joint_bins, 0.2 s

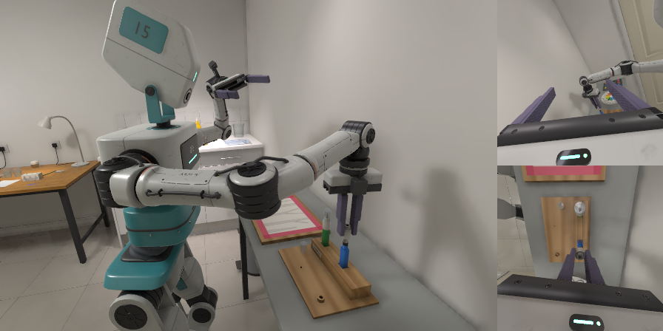R joints 92 22 -78 61 -94 102 -55, 587 -170 1012, 0 1 -100, 100 7 0, 22. L joints 78 66 -12 135 -78 59 9, 344 116 1392, 59 -80 -7, -77 -54 -35, 128. Torso joints 370. Base. Camera 343 -720 1374, -2 95 -30, 100 1 -4

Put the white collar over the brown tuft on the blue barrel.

126 129 128 130 128 127 128 32 128 128 128 128 128 128 128 255 128 128 128 128
